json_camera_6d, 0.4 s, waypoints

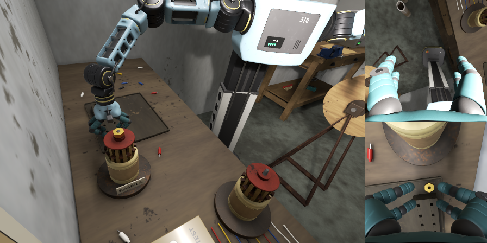R -261 45 664, -4 83 55, -90 21 -39, 36, tips 19 -26 111, 19 26 110, -19 26 111, -19 -26 111. L 569 -131 466, -11 77 63, -99 -4 -13, 112, tips 19 66 131, 19 -66 131, -19 -66 131, -19 66 131. Base. Camera 1390, 11 -77 -63
{"right": {"position": [-0.261, 0.045, 0.664], "rotation": [0.436, 0.516, -0.737, -0.899, 0.209, -0.386], "gripper": 0.036, "thumb": [0.019, -0.026, 0.111], "index": [0.019, 0.026, 0.110], "middle": [-0.019, 0.026, 0.111], "ring": [-0.019, -0.026, 0.111]}, "left": {"position": [0.569, -0.131, 0.466], "rotation": [0.074, 0.636, -0.768, -0.991, -0.040, -0.129], "gripper": 0.112, "thumb": [0.019, 0.066, 0.131], "index": [0.019, -0.066, 0.131], "middle": [-0.019, -0.066, 0.131], "ring": [-0.019, 0.066, 0.131]}, "base": [0.000, 0.000, 0.000]}

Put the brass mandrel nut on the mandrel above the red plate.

{"right": {"position": [-0.276, 0.109, 0.713], "rotation": [0.512, 0.493, -0.704, -0.858, 0.247, -0.451], "gripper": 0.036, "thumb": [0.019, -0.027, 0.111], "index": [0.019, 0.028, 0.111], "middle": [-0.019, 0.028, 0.110], "ring": [-0.019, -0.027, 0.111]}, "left": {"position": [0.569, -0.131, 0.466], "rotation": [0.074, 0.637, -0.768, -0.991, -0.040, -0.129], "gripper": 0.112, "thumb": [0.019, 0.066, 0.131], "index": [0.019, -0.066, 0.131], "middle": [-0.019, -0.066, 0.131], "ring": [-0.019, 0.066, 0.131]}, "base": [0.000, 0.000, 0.000]}
